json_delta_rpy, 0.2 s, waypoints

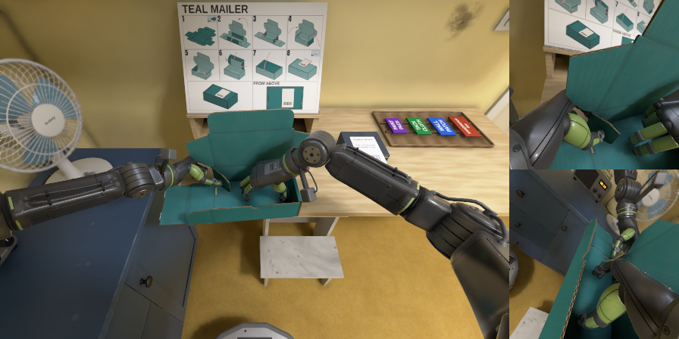R 466 -25 877, 9 1 -100, 8 100 2, 82, tips 16 -3 124, 24 95 125, 6 94 125, -10 40 65, -21 39 59. L 524 105 898, 1 -78 -63, -100 -2 1, 22, tips 14 -25 124, 24 -63 126, 6 -60 126, -10 -40 66, -22 -39 60. Base. Head 0 49. Camera 99 1 1409, 66 0 -75, 0 -100 0

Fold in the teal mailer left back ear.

{"right": {"position": {"x": -1.1, "y": -1.8, "z": -10.4}, "rotation": {"roll": -0.6, "pitch": 0.1, "yaw": -0.6}, "grip": 0.83, "thumb": {"thumb_x": -0.1, "thumb_y": 2.9, "thumb_z": 0.3}, "index": {"index_x": -0.1, "index_y": 0.6, "index_z": 0.1}, "middle": {"middle_x": -0.1, "middle_y": -0.7, "middle_z": 0.1}, "ring": {"ring_x": -0.1, "ring_y": 0.0, "ring_z": 0.0}, "little": {"little_x": 0.2, "little_y": 0.1, "little_z": -1.3}}, "left": {"position": {"x": 0.7, "y": -1.1, "z": -1.2}, "rotation": {"roll": 0.7, "pitch": 0.3, "yaw": -0.2}, "grip": 0.00, "thumb": {"thumb_x": 3.2, "thumb_y": -30.4, "thumb_z": -10.5}, "index": {"index_x": -3.0, "index_y": 20.4, "index_z": -7.1}, "middle": {"middle_x": -0.7, "middle_y": 16.4, "middle_z": -8.7}, "ring": {"ring_x": 0.0, "ring_y": 0.0, "ring_z": -4.7}, "little": {"little_x": 1.1, "little_y": 0.0, "little_z": -3.4}}, "base": {"forward": -0.3, "left": 0.0, "turn_left": 0.0}, "head": {"pan": 0.5, "tilt": -0.2}}
